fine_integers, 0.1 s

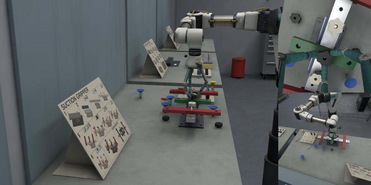R 470 -121 138, 0 0 -100, 81 -59 0, 29, tips 0 -21 198, 19 10 199, -18 10 199. Base. Camera 1136 1337 603, -25 -93 -27, -97 26 0
46955,-12092,13835,27996,14202,39,2891,0,-2109,19830,1890,975,19903,-1759,995,19874,0,0,0

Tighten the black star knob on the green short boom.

46944,-12033,13869,30998,4856,146,1307,0,-57,19120,-1114,-621,18630,1032,-620,18648,-2,-5,-1
